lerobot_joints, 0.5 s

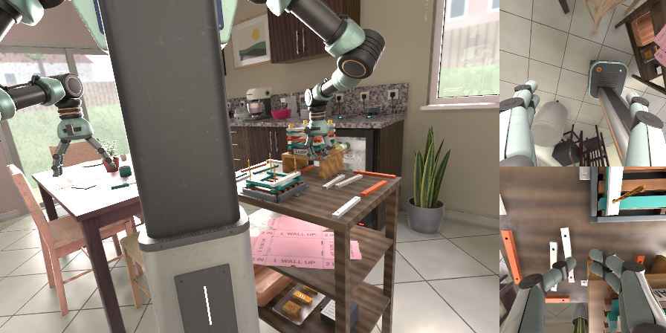R joints -16 52 90 52 -74 -33, 343 -514 120, 0 0 -100, 84 54 0, 19, tips 0 -19 145, 12 18 147, -12 18 146. L joints -29 35 138 31 -102 116, 260 299 221, 0 0 -100, 0 -100 0, 126, tips 0 75 145, 12 -74 147, -12 -74 147. Torso joints 930. Base. Camera -626 -9 385, 94 -21 -26, -24 -97 -9
{"right_j1.pos": -15.9, "right_j2.pos": 51.6, "right_j3.pos": 89.9, "right_j4.pos": 51.6, "right_j5.pos": -74.1, "right_j6.pos": -32.6, "right_grip.pos": 15, "right_thumb_x.pos": 0.0, "right_thumb_y.pos": -18.6, "right_thumb_z.pos": 145.2, "right_index_x.pos": 11.5, "right_index_y.pos": 17.6, "right_index_z.pos": 146.6, "right_middle_x.pos": -11.5, "right_middle_y.pos": 18.1, "right_middle_z.pos": 146.3, "left_j1.pos": -28.9, "left_j2.pos": 35.4, "left_j3.pos": 137.8, "left_j4.pos": 31.2, "left_j5.pos": -101.8, "left_j6.pos": 116.1, "left_grip.pos": 100, "left_thumb_x.pos": 0.0, "left_thumb_y.pos": 75.1, "left_thumb_z.pos": 145.4, "left_index_x.pos": 11.5, "left_index_y.pos": -74.1, "left_index_z.pos": 146.5, "left_middle_x.pos": -11.5, "left_middle_y.pos": -74.1, "left_middle_z.pos": 146.5, "t1.pos": 930.1, "forward.pos": 0.0, "left.pos": 0.0, "turn_left.pos": 0.0}

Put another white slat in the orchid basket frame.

{"right_j1.pos": -14.6, "right_j2.pos": 47.1, "right_j3.pos": 75.4, "right_j4.pos": 51.3, "right_j5.pos": -65.7, "right_j6.pos": -44.8, "right_grip.pos": 17, "right_thumb_x.pos": 0.0, "right_thumb_y.pos": -19.6, "right_thumb_z.pos": 145.8, "right_index_x.pos": 11.5, "right_index_y.pos": 18.7, "right_index_z.pos": 147.1, "right_middle_x.pos": -11.5, "right_middle_y.pos": 18.3, "right_middle_z.pos": 146.9, "left_j1.pos": -29.0, "left_j2.pos": 35.4, "left_j3.pos": 137.8, "left_j4.pos": 31.2, "left_j5.pos": -101.8, "left_j6.pos": 116.1, "left_grip.pos": 100, "left_thumb_x.pos": 0.0, "left_thumb_y.pos": 75.2, "left_thumb_z.pos": 145.4, "left_index_x.pos": 11.5, "left_index_y.pos": -74.1, "left_index_z.pos": 146.5, "left_middle_x.pos": -11.5, "left_middle_y.pos": -74.1, "left_middle_z.pos": 146.5, "t1.pos": 930.1, "forward.pos": -0.1, "left.pos": 0.0, "turn_left.pos": 0.0}
